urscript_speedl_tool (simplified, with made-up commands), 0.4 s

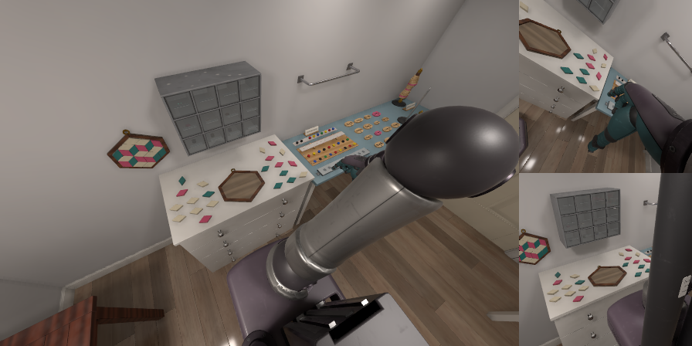R 338 557 427, 0 100 0, -42 0 91, 72, tips 15 -12 123, 16 105 124, 6 43 74, -10 40 66, -21 39 60. Base. Camera 796, 0 78 63, 100 0 0

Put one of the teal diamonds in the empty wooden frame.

speedl(in_tool([0.000, 0.000, 0.000, 0.00, 0.00, 0.00]), a=5)
rq_move(65)
set_thumb([0.000, 0.000, 0.000])
set_index([0.000, 0.000, 0.000])
set_middle([0.000, 0.000, 0.000])
set_ring([0.000, 0.000, 0.000])
set_little([0.000, 0.000, 0.000])
set_base([0.007, -0.192, 0.149])
